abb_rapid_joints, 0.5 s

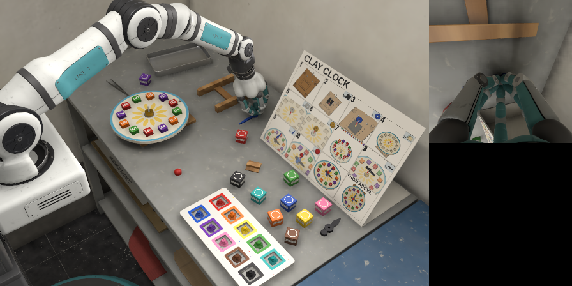R joints -9 69 60 -11 39 73, 791 92 805, 23 -8 -97, 54 -82 19, 8, tips 0 -11 146, 11 -3 147, 7 10 147, -7 10 148, -11 -3 147. Torso joints 718. Base. Camera -1 -877 1838, 39 61 -69, 82 -57 -3
MoveAbsJ [-9.4,68.9,60.2,-10.6,39.1,72.9], vmax, fine, tool0;
g_MoveTo 8.2;
Set_thumb [0.0,-11.0,146.4];
Set_index [11.4,-3.3,147.0];
Set_middle [7.2,10.4,147.0];
Set_ring [-7.1,10.5,147.5];
Set_little [-11.2,-3.3,147.0];
Set_torso [717.9];
Set_base [0.0,0.0,0.0];

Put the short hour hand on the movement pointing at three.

MoveAbsJ [-7.6,59.5,71.3,-10.5,37.3,71.3], vmax, fine, tool0;
g_MoveTo 29.3;
Set_thumb [0.0,-24.0,147.2];
Set_index [22.5,-7.3,147.0];
Set_middle [13.8,19.0,146.5];
Set_ring [-13.6,18.9,146.7];
Set_little [-22.4,-7.3,146.9];
Set_base [-0.1,-0.2,0.0];
